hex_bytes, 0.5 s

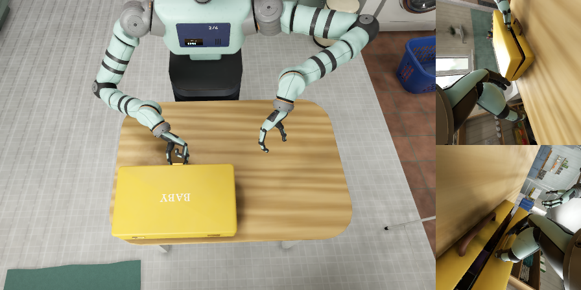R -134 901 390, 2 41 -91, 100 0 2, 22, tips 12 15 105, 12 61 105, 5 38 52. L 190 814 425, 30 79 -54, 88 0 48, 61, tips 13 -2 105, 18 -76 106, 3 -76 105. Base. Camera 981, 0 89 46, 100 -1 0

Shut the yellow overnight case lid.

8AD8078417FA7E780DEA18008008008008008008008008008008008008008008003CC800800800800800800800800800800800800
